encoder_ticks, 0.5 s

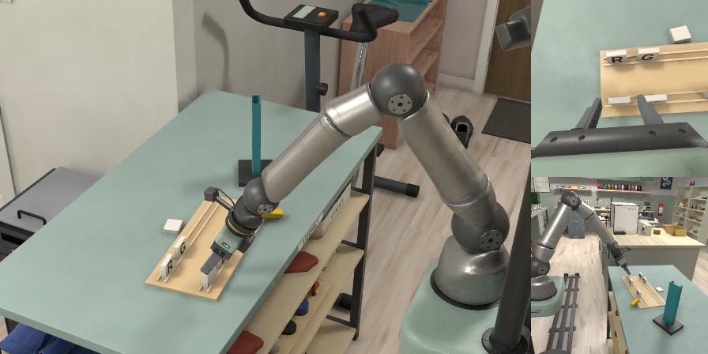R joints -36 27 -14 116 -17 8 33, 565 196 78, 50 6 -86, 13 -99 1, 61. Torso joints 522. Base. Camera -132 1418 1192, 36 -76 -54, -90 -43 1
1641,2359,1885,3370,1857,2143,2425,61,522,0,0,2048

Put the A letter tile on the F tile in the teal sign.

1641,2372,1883,3369,1859,2131,2427,61,522,0,0,2048
